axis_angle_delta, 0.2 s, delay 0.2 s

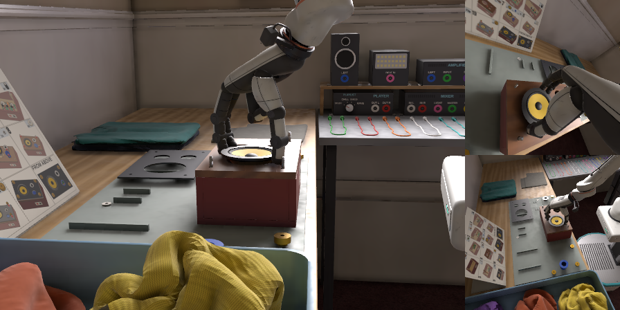R 523 40 127, 1 -1 -100, 89 -45 2, 100, tips 22 2 177, 33 124 178, 9 123 178, -14 61 79, -31 59 72. Base. Camera 257 999 347, 29 -93 -23, -96 -29 -2

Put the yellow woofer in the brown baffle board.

position: -0.1 0.0 0.3; rotation: -0.48 -0.87 -0.11 0.2; gripper: 10.8; thumb: 0.0 -0.5 0.0; index: 0.0 0.6 0.0; middle: 0.0 0.6 0.0; ring: 0.0 -0.1 0.2; little: 0.0 -0.1 0.2
base: 0.0 0.0 0.0
